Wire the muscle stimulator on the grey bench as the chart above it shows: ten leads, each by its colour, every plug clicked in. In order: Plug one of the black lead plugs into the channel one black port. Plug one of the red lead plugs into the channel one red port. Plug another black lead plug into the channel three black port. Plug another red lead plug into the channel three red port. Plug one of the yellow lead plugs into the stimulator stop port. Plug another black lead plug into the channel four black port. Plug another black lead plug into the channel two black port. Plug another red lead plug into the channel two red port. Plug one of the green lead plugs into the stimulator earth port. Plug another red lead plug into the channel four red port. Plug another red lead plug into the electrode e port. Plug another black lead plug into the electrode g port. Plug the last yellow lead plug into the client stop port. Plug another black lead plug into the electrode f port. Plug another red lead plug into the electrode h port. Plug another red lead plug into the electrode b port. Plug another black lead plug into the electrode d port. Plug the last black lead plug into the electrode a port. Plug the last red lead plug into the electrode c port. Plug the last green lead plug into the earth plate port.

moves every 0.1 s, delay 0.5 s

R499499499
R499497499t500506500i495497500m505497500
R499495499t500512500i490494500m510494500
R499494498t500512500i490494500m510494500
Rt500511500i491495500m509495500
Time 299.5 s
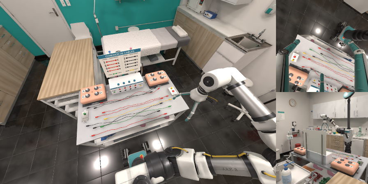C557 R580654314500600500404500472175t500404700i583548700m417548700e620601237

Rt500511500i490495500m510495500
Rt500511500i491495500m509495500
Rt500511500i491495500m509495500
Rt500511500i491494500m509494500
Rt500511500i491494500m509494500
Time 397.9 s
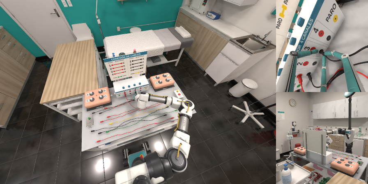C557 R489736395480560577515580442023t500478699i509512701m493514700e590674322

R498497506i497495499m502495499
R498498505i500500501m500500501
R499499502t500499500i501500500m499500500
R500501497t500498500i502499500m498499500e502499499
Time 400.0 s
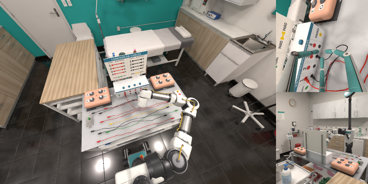C557 R509718380505574567492567427026t500480699i517510700m483510699e594663320

R550501496498525500500
R550503496500525499500
R549506496501525498500
R548508497503525496500
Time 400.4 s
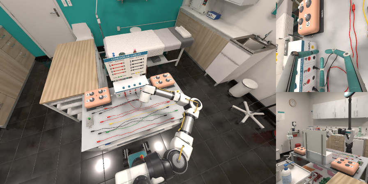C557 R525715377519580556470560425026t500480699i517510700m483510699e598661317

R546510497504525495500
R544513497504524493500e506498496
R544515498504524492500e503492498
R542517499505523491500e499488501
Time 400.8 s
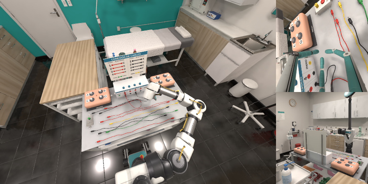C557 R542716376534581547450558436026t500480699i517510700m483510699e603662314

R541519499505523490500e495488504
R540523499504521490500e493489505
R539525499504519490500e493490505
R536525499503515492500e494493504
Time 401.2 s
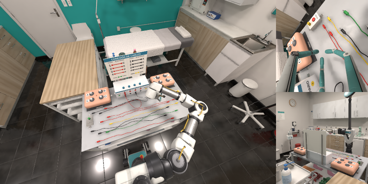C557 R559720375550577539438563454026t500480699i517510700m483510699e605661313

R532524499502511494500
R525519499
R517514498
R509507498
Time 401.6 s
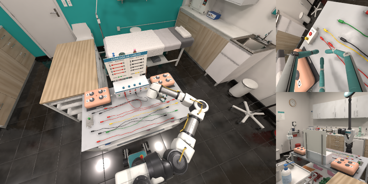C557 R574727374566570527436572473026t500480699i517510700m483510699e603657314

hold
hold
hold
Rt500497500i496498500m504498500
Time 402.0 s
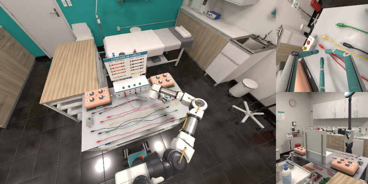C557 R584734374574564520438576482026t500480699i517510700m483510699e603658314

hold
Rt500498500i496497500m504498500
Rm503498500
hold
hold
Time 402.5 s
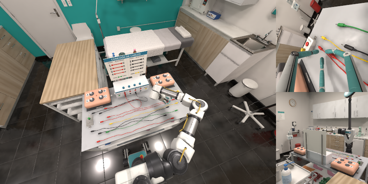C557 R586736374574564520438577483026t500480699i517510700m483510699e603658314

hold
hold
hold
R504500500
R509502501
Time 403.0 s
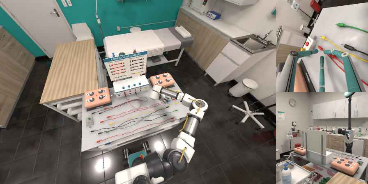C557 R586736374574564520438576483020t500478699i512507700m489506699e603658314

R517506503500499500500
R523508505500498500500
R524510505
R520510504
R513510502
R507509501
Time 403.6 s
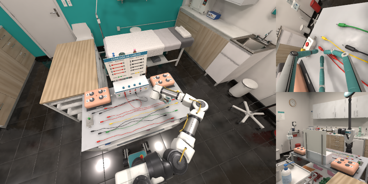C557 R588737374574564520438576482020t500478699i512507700m489506699e605658313

R503507500
R501505499
R500503499
hold
